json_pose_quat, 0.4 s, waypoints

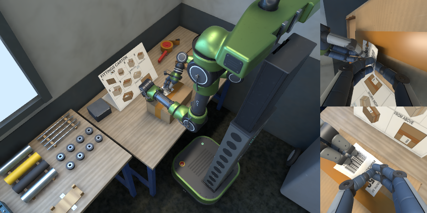R 460 37 136, 31 36 -88, 76 -65 0, 0, tips 0 -4 145, 12 5 146, -12 3 145. L 449 106 141, 14 -78 -61, -11 60 -79, 0, tips 0 8 145, 12 -7 146, -12 -7 146. Base. Camera -245 797 1368, 41 -41 -82, -70 -71 1
{"right": {"position": [0.460, 0.037, 0.136], "rotation": [0.100, -0.881, -0.406, -0.222], "gripper": 0.000, "thumb": [0.000, -0.004, 0.145], "index": [0.012, 0.005, 0.146], "middle": [-0.012, 0.003, 0.145]}, "left": {"position": [0.449, 0.106, 0.141], "rotation": [0.040, -0.078, 0.895, -0.438], "gripper": 0.000, "thumb": [0.000, 0.008, 0.145], "index": [0.012, -0.007, 0.146], "middle": [-0.012, -0.007, 0.146]}, "base": [0.000, 0.000, 0.000]}

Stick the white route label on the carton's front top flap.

{"right": {"position": [0.459, 0.037, 0.130], "rotation": [0.101, -0.884, -0.400, -0.220], "thumb": [0.000, -0.002, 0.144], "index": [0.012, 0.004, 0.146], "middle": [-0.012, 0.002, 0.145]}, "left": {"position": [0.449, 0.115, 0.145], "rotation": [0.041, -0.077, 0.893, -0.441], "gripper": 0.012, "thumb": [0.000, 0.016, 0.145], "index": [0.012, -0.013, 0.146], "middle": [-0.012, -0.014, 0.146]}}
